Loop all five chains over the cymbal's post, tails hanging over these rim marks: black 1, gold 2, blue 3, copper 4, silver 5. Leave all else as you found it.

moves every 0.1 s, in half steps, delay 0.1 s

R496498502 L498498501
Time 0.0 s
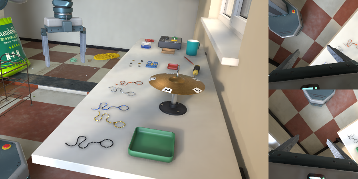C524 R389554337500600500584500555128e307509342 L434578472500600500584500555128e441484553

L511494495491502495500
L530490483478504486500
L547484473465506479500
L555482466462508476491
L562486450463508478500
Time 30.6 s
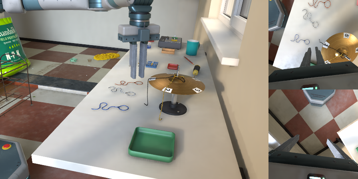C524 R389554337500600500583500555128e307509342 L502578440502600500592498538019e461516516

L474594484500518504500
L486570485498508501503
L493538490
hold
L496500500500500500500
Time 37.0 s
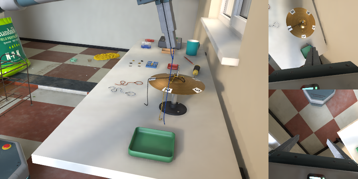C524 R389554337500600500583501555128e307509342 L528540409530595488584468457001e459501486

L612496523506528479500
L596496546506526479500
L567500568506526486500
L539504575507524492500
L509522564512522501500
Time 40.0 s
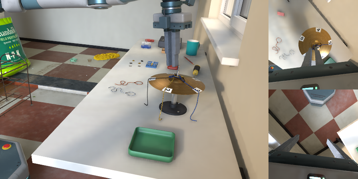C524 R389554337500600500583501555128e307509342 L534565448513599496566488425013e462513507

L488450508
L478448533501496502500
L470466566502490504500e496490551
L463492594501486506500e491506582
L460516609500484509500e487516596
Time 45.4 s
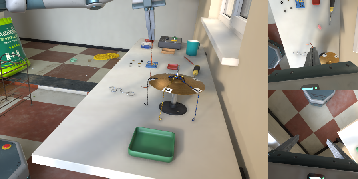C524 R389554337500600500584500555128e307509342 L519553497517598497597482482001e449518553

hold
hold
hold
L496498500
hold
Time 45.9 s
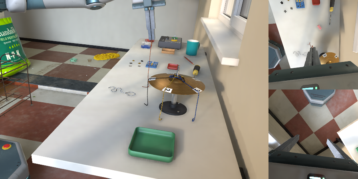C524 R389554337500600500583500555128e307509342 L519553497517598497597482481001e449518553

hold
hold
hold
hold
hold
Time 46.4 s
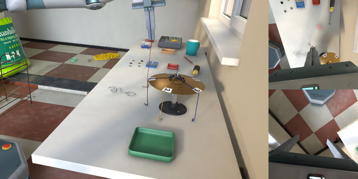C524 R389554337500600500584500555128e307509342 L518553497517598497597482481001e448518553

hold
hold
L522464487497490495500
L550432471493480490500
L580424454491474487500
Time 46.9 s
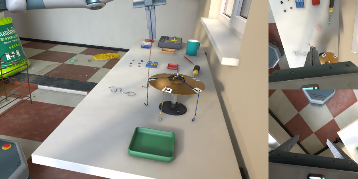C524 R389554337500600500584501555128e307509342 L521551496519598496597481485001e449518552

L596444446490472485500
L607466441490470485500
L611482439490470485500
L611488437489472483500
L605490433489472483500
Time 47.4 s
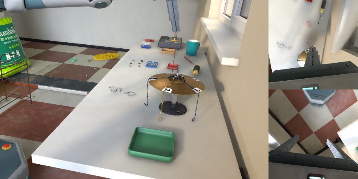C524 R389554337500600500583501555128e307509342 L543541483528596493596472507001e458513531

L592492424489474483500e518470382
L571492414490474485500
L539496412490476489500
L508500416491476495500
L481518438494478505500
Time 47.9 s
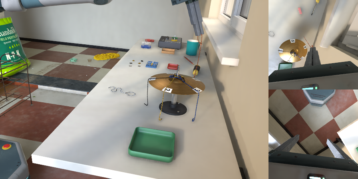C524 R389554337500600500584500555128e307509341 L560541465538592492590466528001e461507507

L466536459495482513500
L461552475496486520500
L459562480497488521500
L448560476501492524500
L438556468503496525500
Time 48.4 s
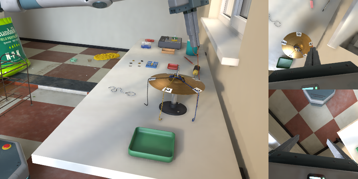C524 R389554337500600500584501555128e307509342 L553551457528596494589477540001e462510500

L436544460503498525500
L442536455503500521500
L452526457503500514500
L458520460502500508500
L462510467500500504500
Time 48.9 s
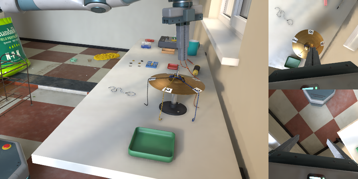C524 R389554337500600500584500555128e307509342 L542560448513599497591489541001e462514494

L461504475
L464504482
L468508489e500510518
L472516494
L478520500
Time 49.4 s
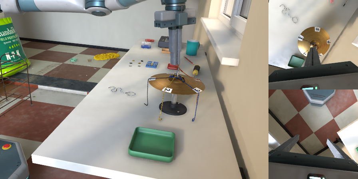C524 R389554337500600500583500555128e307509342 L535563443512599497591490541001e462518496

L483516502
hold
hold
hold
hold
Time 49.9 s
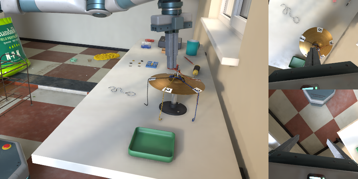C524 R389554337500600500584500555128e307509342 L533565443512599497591491541001e462520500

hold
hold
hold
hold
hold
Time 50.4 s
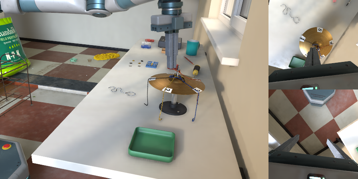C524 R389554337500600500584501555128e307509342 L533565443512599497591491541001e462520500

hold
hold
hold
hold
hold
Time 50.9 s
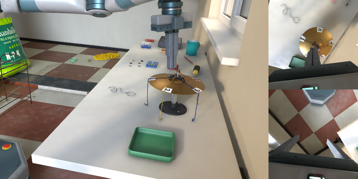C524 R389554337500600500584501555128e307509342 L533565443512599497591491541001e462520500

hold
hold
hold
hold
hold
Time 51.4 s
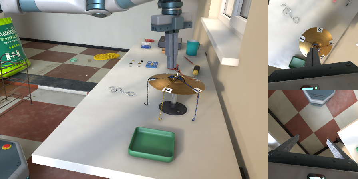C524 R389554337500600500584501555128e307509342 L533565443512599497591491541001e462520500

hold
hold
L498496501500500500511
hold
hold
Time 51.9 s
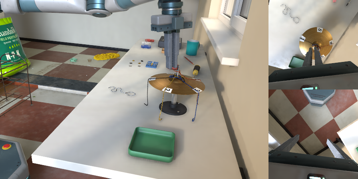C524 R389554337500600500584501555128e307509342 L533565443512599497591491541012e462520500

hold
L494484501
L492458502
L478446515500504500500
L459452535503514501500
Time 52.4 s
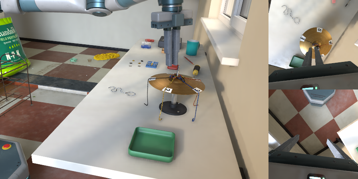C524 R389554337499600500584501555128e307509342 L532562443512599496591491541012e462519500

L439478561504524505500
L423504580505532506500
L419530584504538509503
L420556577505540511500
L426580563505542511506
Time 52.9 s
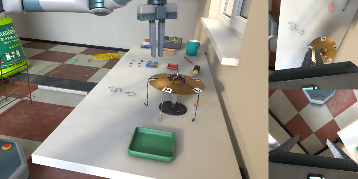C524 R389554337500600500584500555128e307509342 L519561457508600498598492521015e461520518

L435596550505540511500
L443604539504536509500
L452604530503532510500
L461598517501524506500
L470590502500514504500e495510513
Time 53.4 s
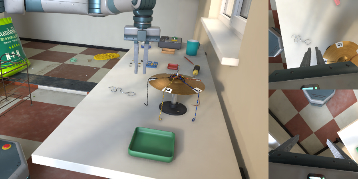C524 R389554337500600500584500555128e307509342 L506583466501600500600499493020e457525535

L479570494501506502503
L488538495
hold
L497500499
hold
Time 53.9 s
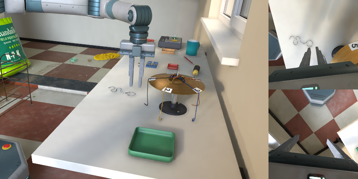C524 R389554337500600500583500555128e307509342 L503594466500600500599500488023e456526537

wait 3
L498516514
L500536527
L500548531
L498546523
L497538512
